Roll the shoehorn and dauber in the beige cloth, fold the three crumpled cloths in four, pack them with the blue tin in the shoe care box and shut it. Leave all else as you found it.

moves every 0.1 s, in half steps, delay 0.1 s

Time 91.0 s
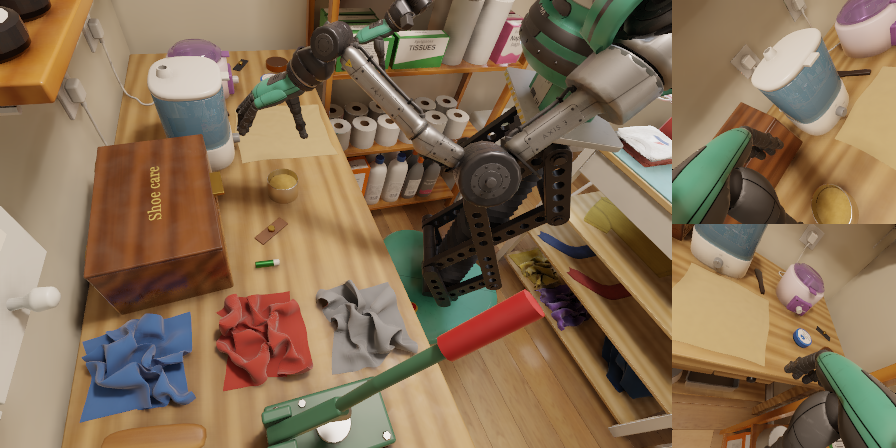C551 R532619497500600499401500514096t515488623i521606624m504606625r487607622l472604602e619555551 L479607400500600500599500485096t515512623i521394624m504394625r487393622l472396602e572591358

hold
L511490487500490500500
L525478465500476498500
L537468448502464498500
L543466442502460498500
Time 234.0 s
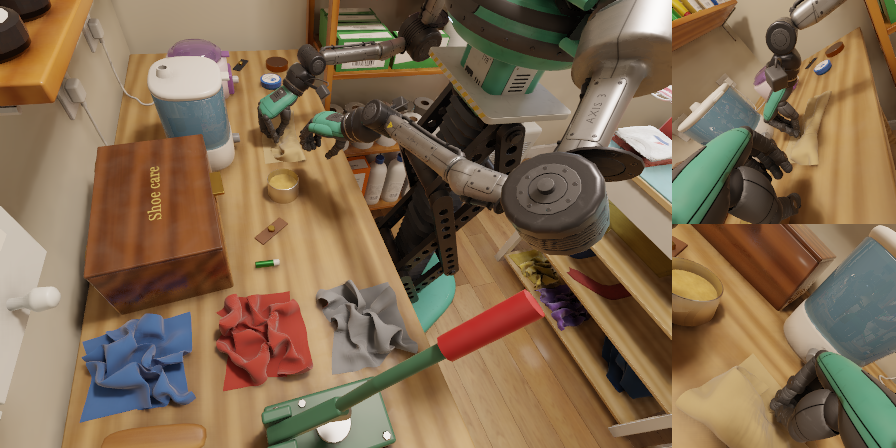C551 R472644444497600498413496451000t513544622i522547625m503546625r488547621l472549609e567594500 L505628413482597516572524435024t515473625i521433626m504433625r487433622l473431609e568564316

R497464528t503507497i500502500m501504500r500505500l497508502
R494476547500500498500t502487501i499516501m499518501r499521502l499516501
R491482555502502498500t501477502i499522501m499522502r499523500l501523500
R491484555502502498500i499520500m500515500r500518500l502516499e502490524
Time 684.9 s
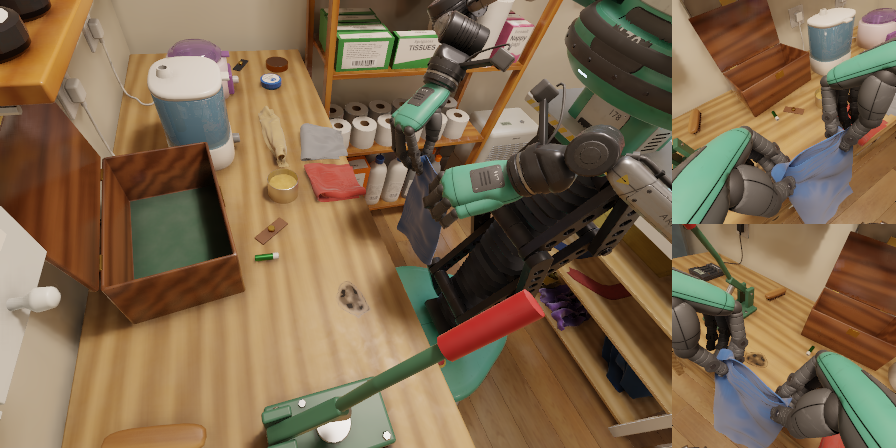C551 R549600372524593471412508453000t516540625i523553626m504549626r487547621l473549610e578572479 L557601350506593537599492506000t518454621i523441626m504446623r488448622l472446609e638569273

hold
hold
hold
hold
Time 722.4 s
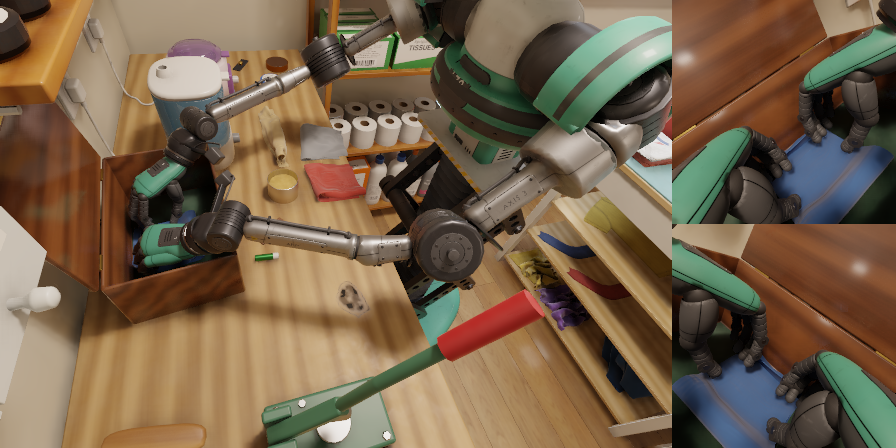C551 R422645364496595470425477437020t516531623i521565625m504566625r487564622l473566609e503594450 L432645346476595519597523507022t515470624i521433625m504432625r487435622l473433609e551599327

R498470500t499495502i500503501m500501501r500503500l500503500e491488511 L500470500t499504501i500499501
R498442500502500496500t499496501r500503500e487478513 L500440498502500496500
R500414498501500494500i500502501 L500414500503500494500i500499500
R502398500503502492500 L502398502503500492500
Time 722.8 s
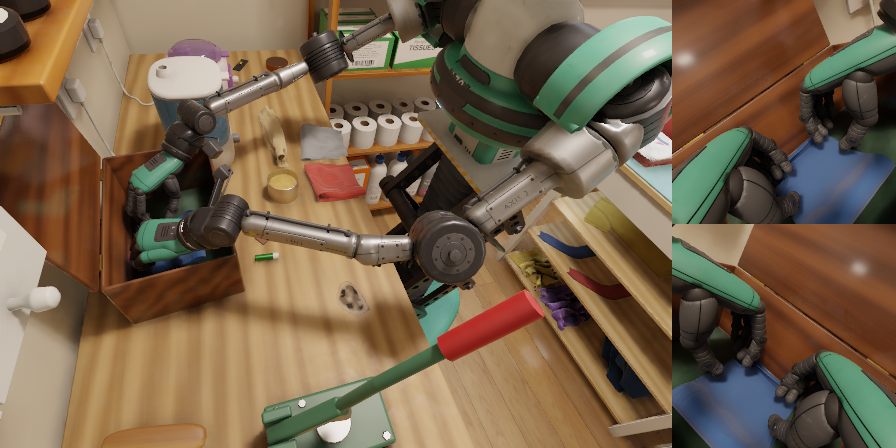C551 R422637363498595470425479437024t515528624i521567626m504567625r487567622l473569609e501590453 L431638346478595520597521507024t515472624i521433626m504433625r487433622l473430609e550596324

R506406503503502492500 L506406503503500492500
R506438503503500494500 L506438503503500494500
hold
L500498500500500498500
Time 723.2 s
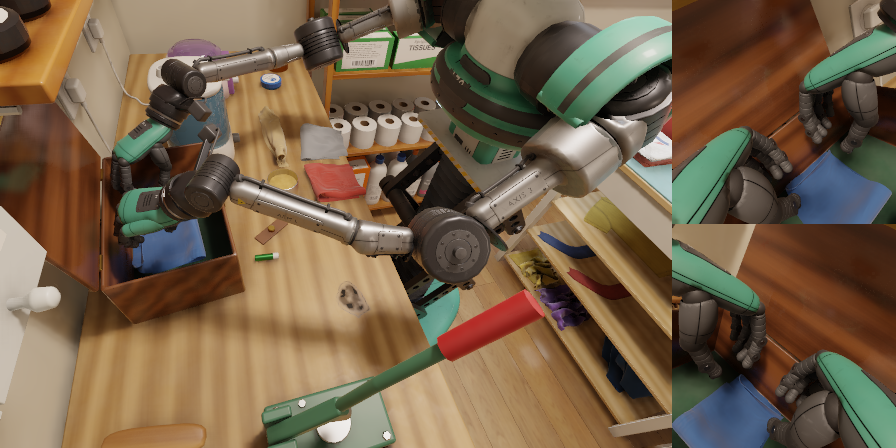C551 R423622364502596472424483437025t515527624i521567626m504567626r487567622l473569609e498586454 L433622346482596522598517508025t515473625i521433625m504433625r487433622l473430609e548592322

hold
L500500500
R504510502500500498500t500495500i500505500m500505500r500505500l500505500 L506510501502500498500t500505500i500495500m500495500r500495500l500495500
R512528503501500494500t500489500i500511500m500511500r500511500l500511500 L513528505503500494500t500511500i500490500m500489500r500489500l500490500
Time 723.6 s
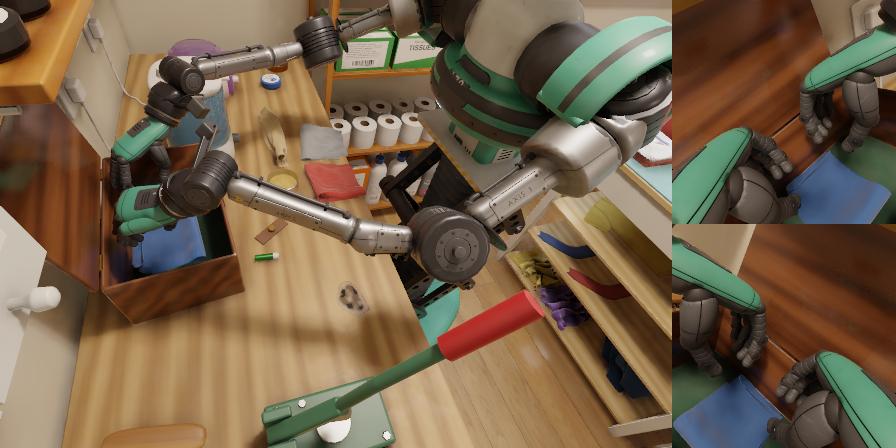C551 R423622364502596473424484437025t515527624i521567626m504567626r487567622l473569609e498586454 L432622346483596521598516507025t515473625i521433625m504433625r487433622l473430609e548592322

R517544506505500489500t500486500i500514500m500513500r500512500l500513500 L517544506505500489500t500514500i500487500m500486500r500488500l500489500
R519550508505500487500r500510500l500510500 L519552508505500487500r500490500l500491500
R517558508505500489500t500499500i500500499m500500499r501500500l500500499 L517560506503500490500t500501500i500500499m500501500r500499500l500500499
R513572505503500492500t500498500i500502500m500502500r500503500l500502500 L513572505503500494500t500503500i500498500m500498500r500497500l500497500
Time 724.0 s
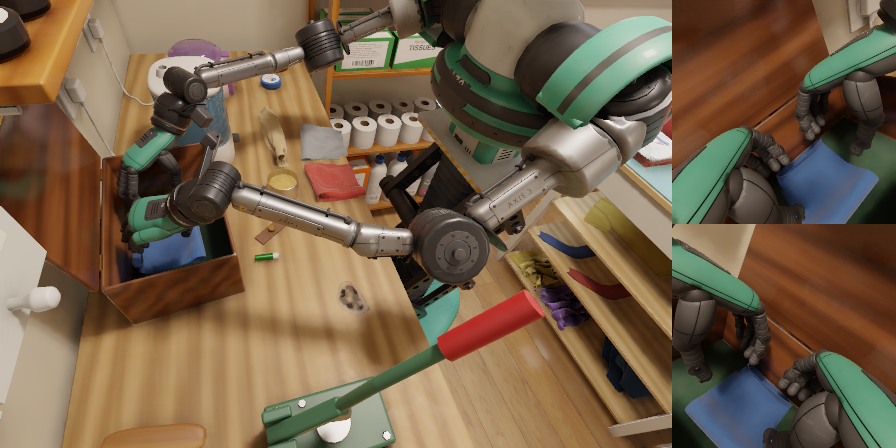C551 R427631365509596475423491437052t515513624i521581626m504580626r487581622l473583609e500589453 L436631347489596524599509508052t515486625i521420625m504419625r487420622l472418610e549595323

R508572503t500498500m500503500 L508574503502500496500i500497500
R506560501 L504560502r500497500l500496500
R502534502l500501500 L502538502
R502516500 L502518502
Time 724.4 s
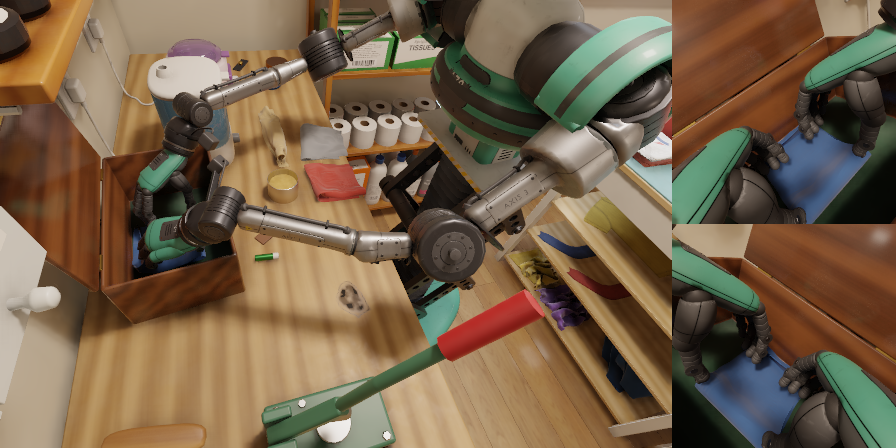C551 R428644366511596476423494437055t515512624i521582626m504582625r487582622l473584609e502592451 L437644348492596525599506508055t515488625i521418625m504418625r487418622l472416609e550598326

R500504500500500502500t500503500i500499500m500499500r500495500l500495500 L500504500498500502500t501497500i500501500r500505500l500505500
R496500498499500506500t500510499i500496499m500497499r500494500l500494500 L494498497499500506500t501490499i500505500m500502500r500506500l500506500
R492498497497500508500t500505500i500495500m500495500r500496500l500497500 L491500495497500508500t500495500m500505500r500504500l500503500
R489500495495500509500t500503500i500496500m500495500r500498500l500499500 L489500495497500508500i500505500r500502500l500502500
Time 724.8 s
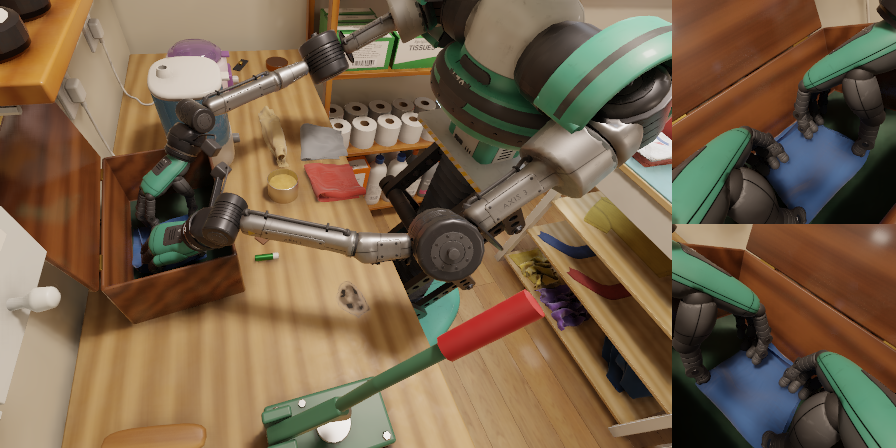C551 R428645366509597476423491437048t515517624i521579625m504581625r487578622l473580609e502593451 L437646348489596525599509508048t515483624i521420625m504419625r487422622l473420609e550598326

R489500495495500509500t500505500i500497500m500498500r500496500l500496500 L492500497495500509500t500498500i500505500m500505500r500503500l500504500
R489500495497500510500t500501500m500498500r500498500l500499500 L490500497497500510500t500499500i500501500m500501500r500505500l500505500
R492500497497500510500t500504500i500495500m500495500r500495500l500496500 L492500497497500510500t500492499i500503500m500502500r500505500l500505500
R492502497497500510500t500503500r500496500l500496500 L491502495497500508500t500499500m500502500r500502500l500501500
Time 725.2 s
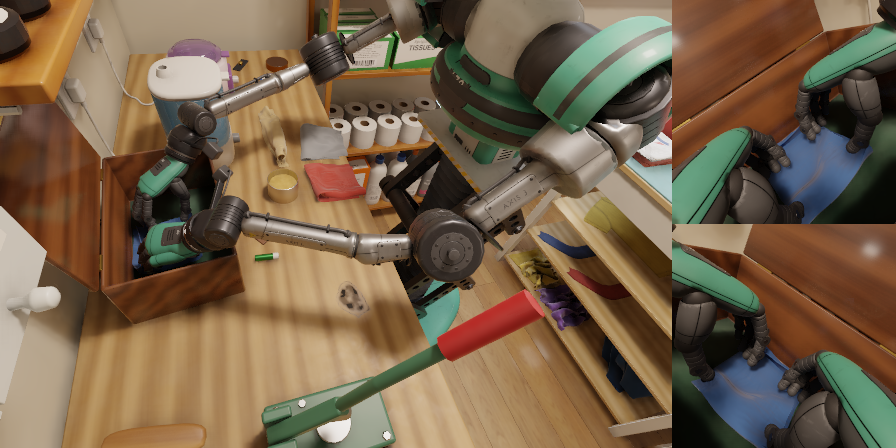C551 R425645365503596473424485437041t515520624i521576625m504577625r487575622l473578609e503594451 L434646347483596522599516507042t515481624i521425625m504424625r487426622l472424609e551599326

R492502497495500509500i500495500m500495500r500495500 L491502495495500509500t500496500i500505500m500505500r500505500l500505500
R489502495495500509500t500503500i500495500m500495500r500496500l500496500 L490502497495500511500t500497500i500505500m500505500
R492502497497500508500t499503500i500496500m500495500r500497500l500496500 L492500499i500505500m500505500
Rt499504500 Lt500499500i500501500m500501500r500502500l500502500
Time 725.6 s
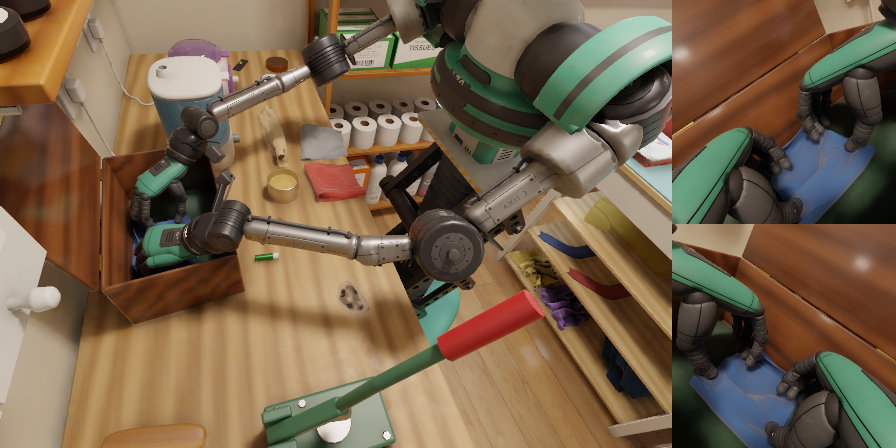C551 R423645364497595470425478438032t516523624i521569625m504570625r487569622l473572609e503594451 L432646346477595519597522507032t515477624i521430625m504429625r487431622l472429609e551600327

R498494500i500498500m500498500r500499500l500498500 L498490498t501488498i500506499m500503499r500503500l500503500
R498480500t500506499i500496499m500498500r500494500l500494500 L498478498t502478494i500511497m500506498r500503500l500503500
R498454500500500498500t499501500i500499500m500499500r500499500l500499500e487482513 L498452498t502473491i500514496m500508498r500503500l500503500e498488482
R500426498501500494500t500504499i500497499m500499499r500496500l500496500 L500424500502500496500t501483494m500507499r500504500l500504500
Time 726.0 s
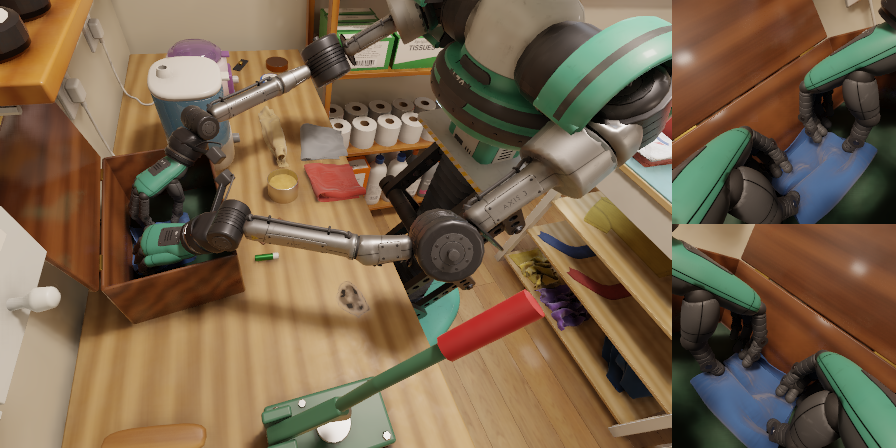C551 R423643364496595470425477438024t515527624i521565625m504567625r487565622l473567609e502593452 L432643346477595519597522507009t517461621i521439623m504434624r487435622l472432609e551599325

R502412500503500492500t500499500i500502500m500501500r500503500l500502500 L502412502503500494500t498517505i500492503m500498502r500498500l500498500
R504420502503500494500r500502500l500502500 L504418502503500494500
R502432502502500496500t500498501i500502501 L506434501503500494500
R502454502502500496500 L502452502502500496500
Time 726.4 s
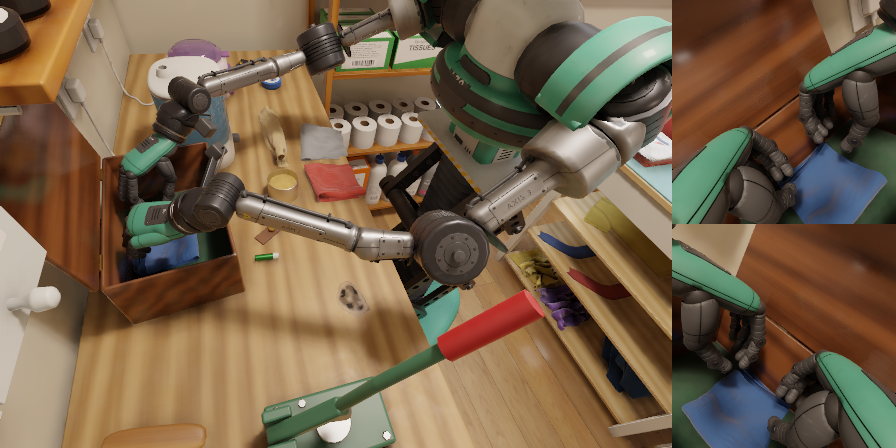C551 R423627364500596472424482437025t515527624i521567625m504567625r487567622l473569609e499588454 L432628346480596521598519507020t515470624i521435625m504434625r487434622l472432609e549594322

R500476500
hold
hold
R508472503509500505500t500496500i500504500m500504500r500505500l500505500 L512472497492504499500t500504500i500495500m500495500r500495500l500496500
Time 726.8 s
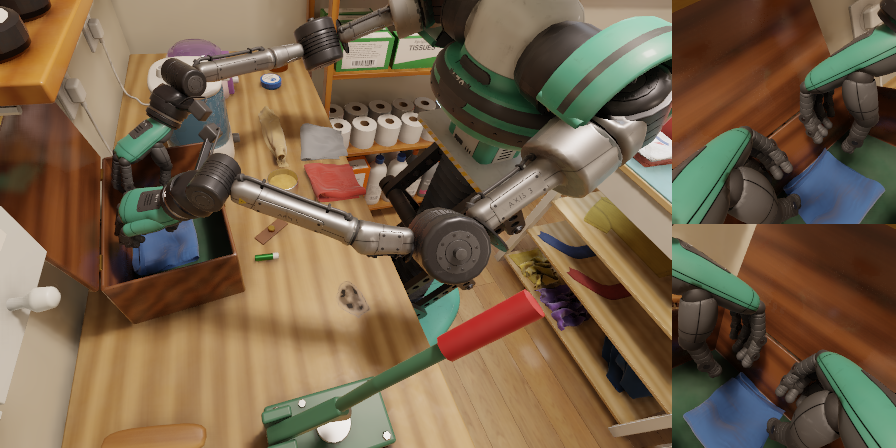C551 R423623364501596472424483437025t515527625i521567626m504567625r487567622l473569609e499587454 L433623346481596521598517508025t515473624i521434626m504434625r487433622l472431609e548593322

R519444508515500509500 L524444496484506496500l500495500
R523424510519502510500i500504500 L531424493477508494500
R527432513519502510500i500501500r500501500l500501500 L536432495479508494500
R542450524515504507500t500494500i500506500m500506500r500505500l500505500 L547452491485508495500t500506500i500495500m500495500r500495500l500495500
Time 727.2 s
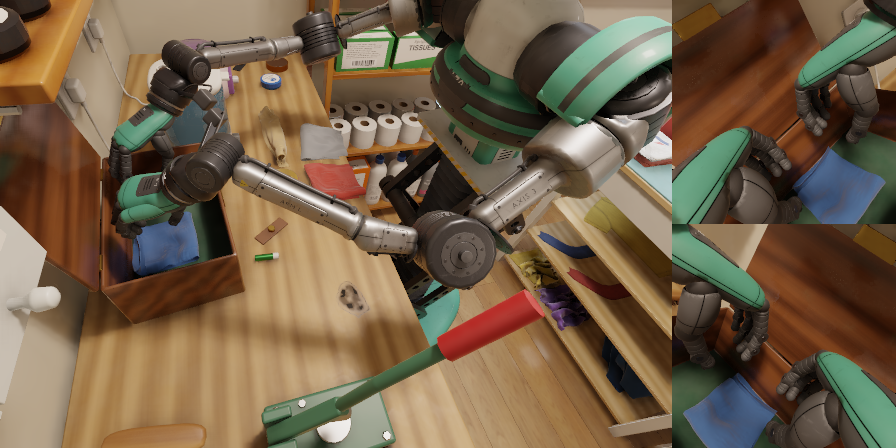C551 R427613366496598482424485436033t515523625i521571626m504571625r487572622l473574609e497583457 L437613345485598511599515502033t515477624i521429626m504429625r487428622l472426609e549589318

R560474538508506501500 L561474488494508497500l500495500
R569486548504508498500m500504500 L571486485500506498500
R573488549502508498500 L573488487502506500500
R573488549504508496500e514504563 L573488487502508500500
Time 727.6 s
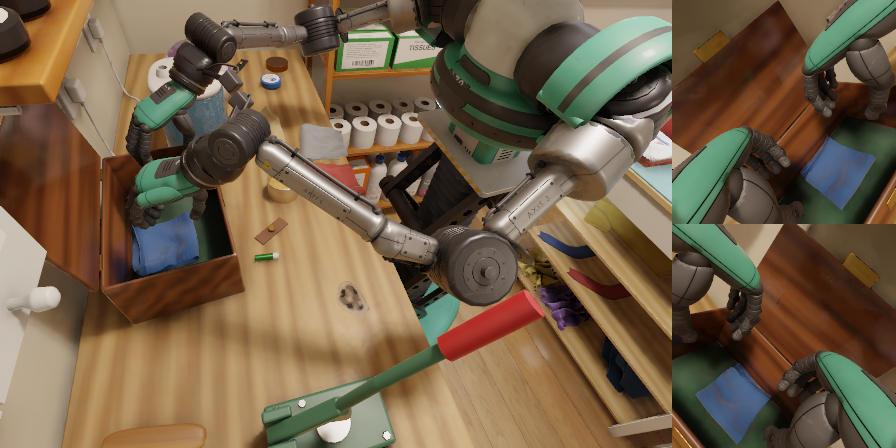C551 R438607374493599488422487439044t515518625i521576626m504576625r487577622l473579609e499585469 L449607342486599507599514497043t515482624i521424626m504424626r487424622l472422609e557592310

R569490546504508496500 L567488488500508498500
R543492530 L543492490
hold
R500500502
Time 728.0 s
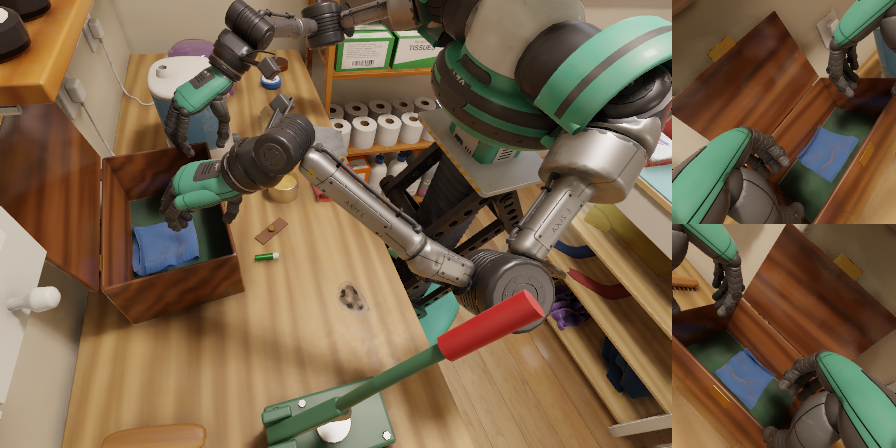C551 R449605381494599489419489442044t515517625i521577626m504576625r487577622l473579609e501585477 L460605340487599507599514493043t515483624i521424626m504424626r487423622l472421609e564593305

R498502500
hold
B496500499
B484500495
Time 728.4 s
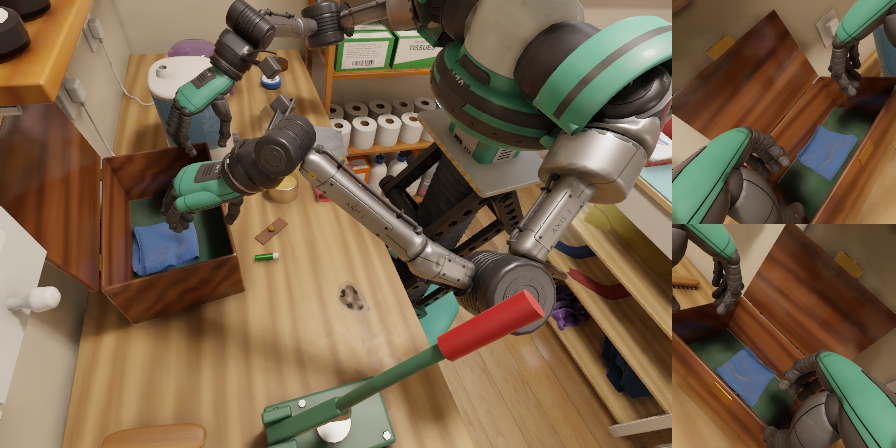C551 R449605381494599490419489442044t515517625i521577626m504576625r487577622l473579609e501585477 L460606340487599508599513493043t515483624i521424626m504424626r487423622l472421609e564593305

L504498502 B468500490
L511494505500500502500 B453500486
B444500484
B441500483
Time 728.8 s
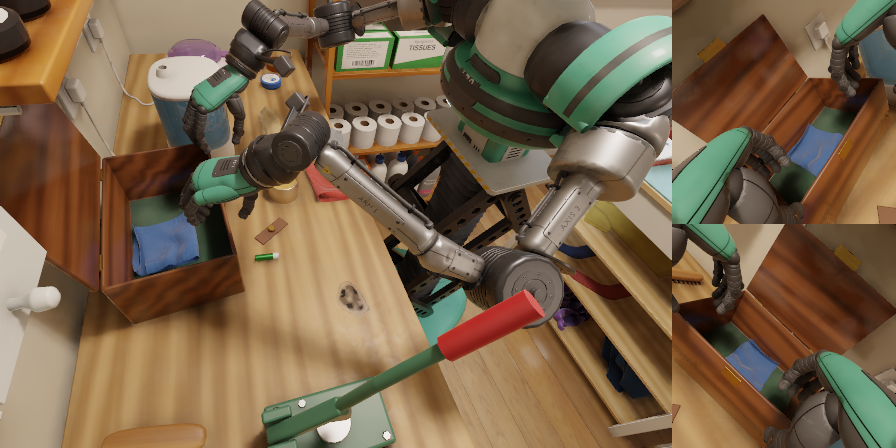C551 R460606390495599490418490444044t515517625i521577626m504576625r487577622l473579609e519585485 L470606348488599509599513490043t515483624i521424626m504424626r487423622l472421609e576593311

B446500484
B458500487
B474500492
hold
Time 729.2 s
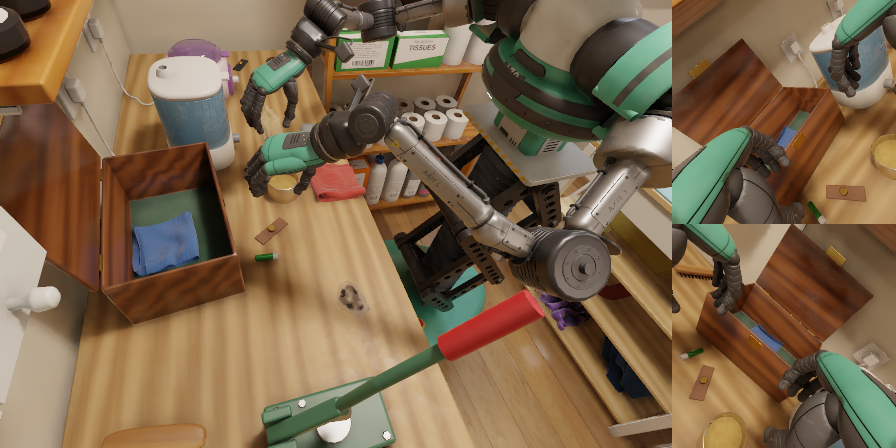C551 R481604402493599490415489448044t515517625i521577626m504576625r487577622l473579609e539585494 L489605360487599509598514486043t515483624i521424626m504424626r487423622l472421609e589593318

hold
hold
hold
hold
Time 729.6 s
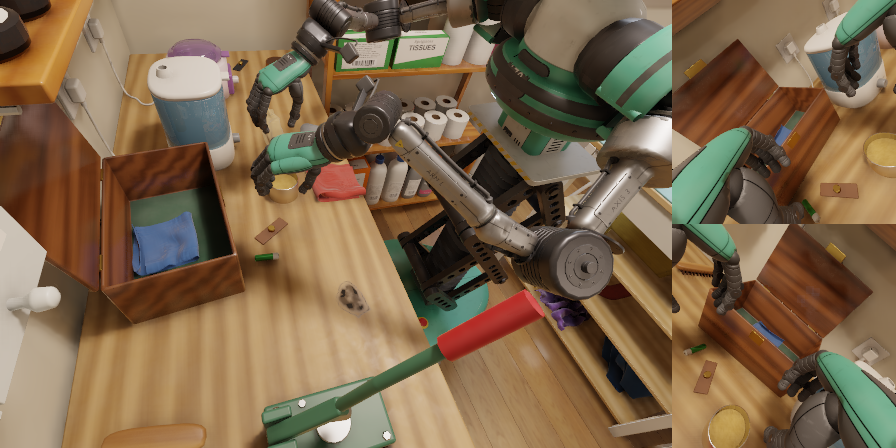C551 R479606402494599490415490448044t515517625i521577626m504576625r487577622l473579609e538585494 L488606360488599509598514486043t515483624i521424626m504424626r487423622l472421609e589594318

hold
hold
hold
hold
